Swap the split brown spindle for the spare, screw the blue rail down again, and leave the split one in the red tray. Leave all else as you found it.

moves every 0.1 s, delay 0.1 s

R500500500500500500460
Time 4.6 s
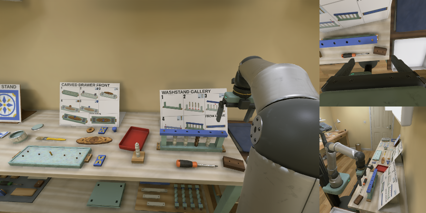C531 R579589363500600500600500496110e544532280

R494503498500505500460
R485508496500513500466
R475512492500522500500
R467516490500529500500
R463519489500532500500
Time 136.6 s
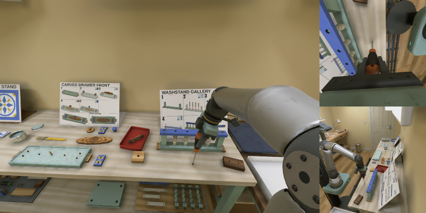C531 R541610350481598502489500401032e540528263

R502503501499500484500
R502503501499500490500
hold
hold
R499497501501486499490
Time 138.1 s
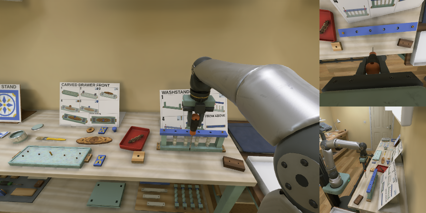C531 R534587356500600500600500506031e539528265

R485476510500446500500
R485477512500446500500
R481480513500446500500
R480485514500446500500
R478488516500446500500
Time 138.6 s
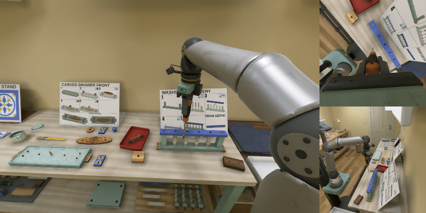C531 R525574362500600500545500589031e546530274

R477491517500447500500e514512533
R477493517500447501500
R477496518500446501500
R477498518501446500500
R480499515501446500500
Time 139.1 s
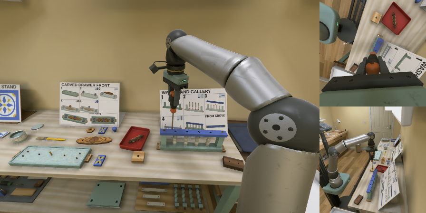C531 R513570371500600499446501584031e552537292

R484498512500448500500
R487499511500456500500
R489500509500467501500
R494499504500482500500
R498500502500494500500
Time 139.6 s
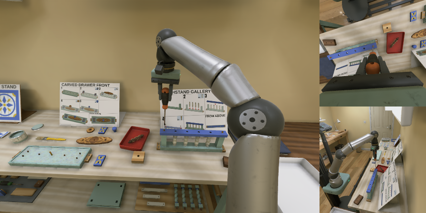C531 R505570377500600500402500519031e550545306

hold
R501500500500500500500
hold
hold
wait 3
R500508500500490500500e508503502
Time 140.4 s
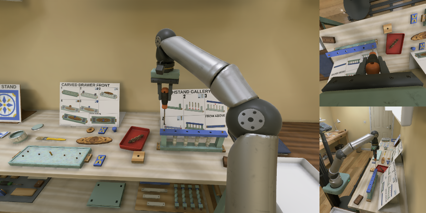C531 R505570378500600500401500517031e550545307

R501516500500481500500
R501516501500483500500
R500512500500489500500
R500510500500495501500
R501509500
